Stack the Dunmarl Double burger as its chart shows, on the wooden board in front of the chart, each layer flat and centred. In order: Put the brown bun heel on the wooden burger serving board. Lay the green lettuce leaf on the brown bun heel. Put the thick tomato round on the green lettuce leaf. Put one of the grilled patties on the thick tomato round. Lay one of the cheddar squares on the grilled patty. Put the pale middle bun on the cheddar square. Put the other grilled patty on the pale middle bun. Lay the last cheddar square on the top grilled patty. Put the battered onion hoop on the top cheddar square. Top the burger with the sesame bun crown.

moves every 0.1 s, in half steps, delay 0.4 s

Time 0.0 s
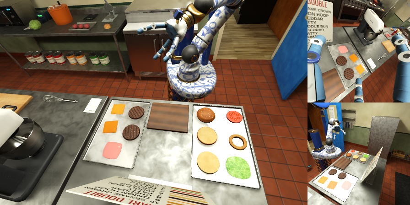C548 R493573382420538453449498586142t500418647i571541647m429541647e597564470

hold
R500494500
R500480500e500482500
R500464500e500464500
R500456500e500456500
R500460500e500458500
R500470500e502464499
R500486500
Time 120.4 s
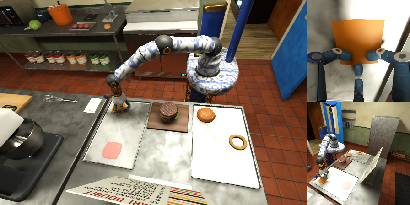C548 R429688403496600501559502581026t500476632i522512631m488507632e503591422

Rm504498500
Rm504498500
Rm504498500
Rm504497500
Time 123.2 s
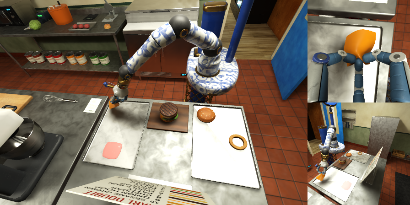C548 R426667404456590505554522581007t500485631i516508631m501500631e521568415

hold
hold
hold
hold
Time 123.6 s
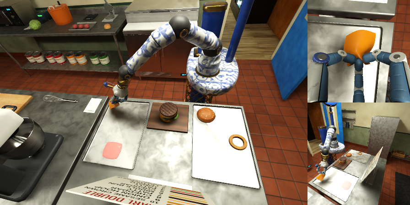C548 R426667404456590505554522581007t500485631i516508631m501500631e521568415

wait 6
R510490496500496500500m509495493
R522480494500492500500t500506497i492496496m508495494
R533470492501488501500i493497496
R542464489501486501500t500505497m507495494
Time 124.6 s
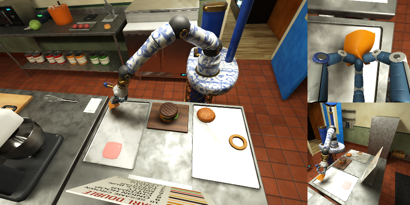C548 R426668404456590505554522581007t500485631i516508631m501500631e521569415

R552454485500482500500i493497496m507496494
R560448483501478499500
R569444481501476499500t500505497
R577444478501474499500
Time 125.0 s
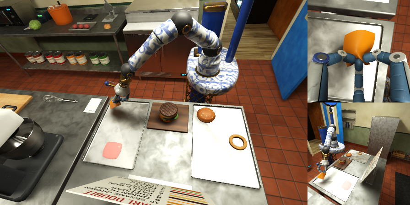C548 R431663402455589502548522585007t500484632i516508631m501500632e527562417

R588460474501474499500m506496495e557448542
R595478473500474497500e555458539
R598494471499472499500i494497497e552466531
R599502469500472500500e551472527
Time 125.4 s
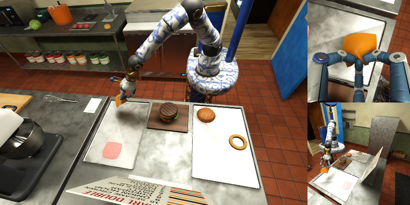C548 R444652398455589495534522591007t500484632i516509631m501500632e539550423

R600504471501472499500
R599504472500474497500
R599504472500474497500
R598504471501472499500
